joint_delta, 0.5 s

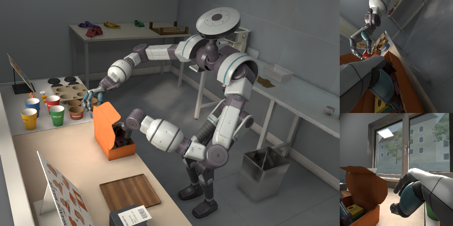R joints 78 67 -67 105 31 3 71, 775 -225 886, 35 69 -63, 82 11 57, 34, tips 21 31 153, 30 85 155, 6 86 155. L joints 70 30 -46 103 65 -71 -46, 700 0 771, 25 -2 -97, 0 100 -2, 107, tips 20 6 154, 28 -123 155, 6 -120 155. Torso joints 387. Base. Camera 1297 1310 1784, -50 -72 -48, -85 52 11

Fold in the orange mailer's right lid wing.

R767474198445478495714501t500500500i500500500m500500500 L500497493492491499498485t502493502i502505501m500500500 B500500500
